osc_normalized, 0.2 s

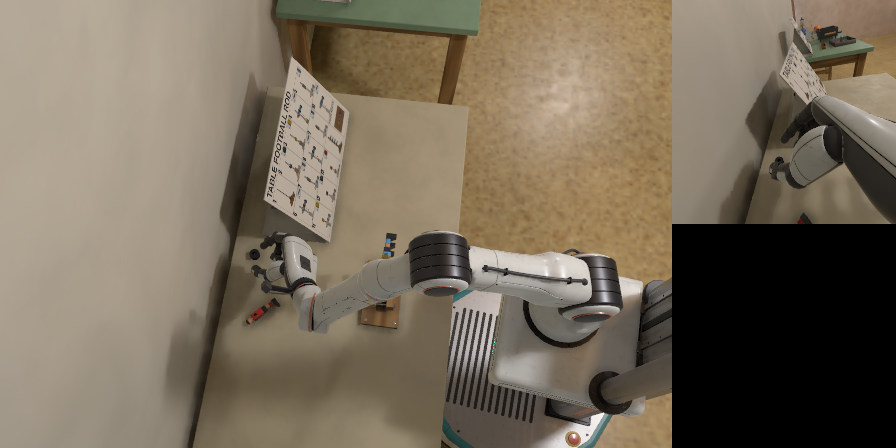R 780 -2 153, 72 -4 -69, -5 -100 -1, 25, tips 21 34 177, 22 99 178, 9 61 105, -14 57 94, -31 56 84. Base. Camera 403 455 1759, 12 -34 -93, -97 -25 -4

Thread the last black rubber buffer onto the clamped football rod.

[0.027, -0.021, -0.273, 0.002, 0.005, -0.291, 0.63, 0.000, 0.000, 0.000, 0.000, 0.000, 0.000, 0.000, 0.000, 0.000, 0.000, 0.000, 0.000, 0.000, 0.000, 0.000, 0.000, 0.000, 0.000]
